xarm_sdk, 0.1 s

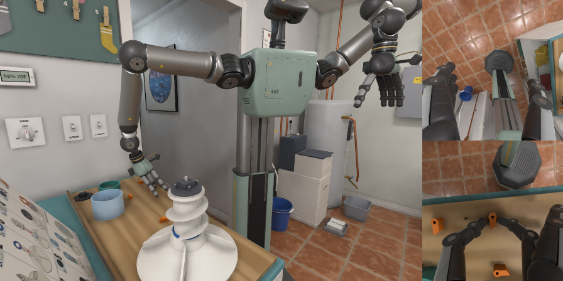R -56 -566 33, -15 31 -94, 90 44 0, 20, tips 0 -20 144, 23 100 132, 0 18 146, -23 100 132. L 381 152 412, 0 0 -100, 0 -100 0, 126, tips 0 76 145, 23 -74 147, 0 -74 147, -23 -74 147. Base. Camera 856 -541 425, -94 28 -20, 28 96 -1
right.set_servo_cartesian([-56.0, -565.7, 32.5, 180.0, -19.9, 116.1])
right.set_gripper_position(134)
right.move_thumb(0.0, -19.9, 144.3)
right.move_index(23.0, 99.6, 132.0)
right.move_middle(0.0, 17.6, 145.6)
right.move_ring(-23.0, 99.5, 132.0)
left.set_servo_cartesian([381.3, 151.7, 412.3, -180.0, 0.1, 0.1])
left.set_gripper_position(850)
left.move_thumb(0.0, 75.7, 144.9)
left.move_index(23.0, -74.0, 146.5)
left.move_middle(0.0, -74.0, 146.5)
left.move_ring(-23.0, -74.1, 146.5)
base.move(0.0, 0.0, 0.0)

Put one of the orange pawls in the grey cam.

right.set_servo_cartesian([-55.7, -565.6, 32.6, 180.0, -19.8, 116.1])
right.set_gripper_position(157)
right.move_thumb(0.0, -22.2, 144.7)
right.move_index(23.0, 102.6, 129.0)
right.move_middle(0.0, 19.4, 146.2)
right.move_ring(-23.0, 102.5, 129.0)
left.set_servo_cartesian([381.4, 151.6, 412.3, -180.0, 0.1, 0.1])
